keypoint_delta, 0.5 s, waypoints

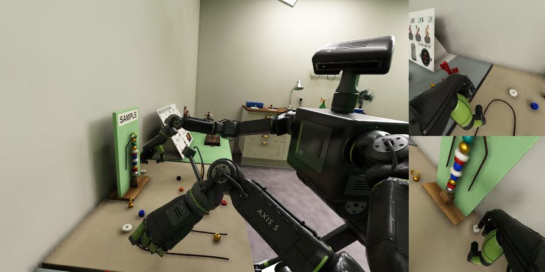R -217 366 794, 2 100 -7, -96 0 -29, 20, tips 17 22 106, 17 71 108, 7 44 74, -10 41 66, -21 39 59. L -96 339 352, -35 87 36, 72 0 70, 18, tips 17 -24 107, 17 -71 108, 6 -44 75, -10 -40 66, -21 -39 59. Base. Camera 408, 2 26 96, 100 -6 0

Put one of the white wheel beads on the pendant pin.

R464515492494500514494499513t500500500i500500500m500500499r500500500l500500500 L500500500504500503497500496t501501500i500500500m500500500r499500500l501500501 B500500500
